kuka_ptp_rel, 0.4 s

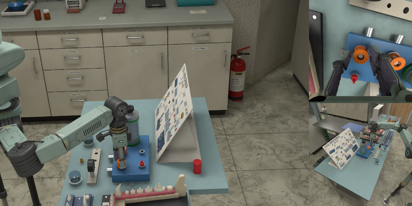R joints 37 100 -77 106 -76 99 -152, 675 138 80, 0 0 -100, -68 73 0, 44. Torso joints 611. Base. Camera 1444 -910 1090, -43 75 -50, 87 49 -3

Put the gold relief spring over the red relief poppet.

PTP_REL {A1 2.14, A2 3.29, A3 5.46, A4 4.41, A5 5.86, A6 2.47, A7 4.23}
GRIP(36.1)
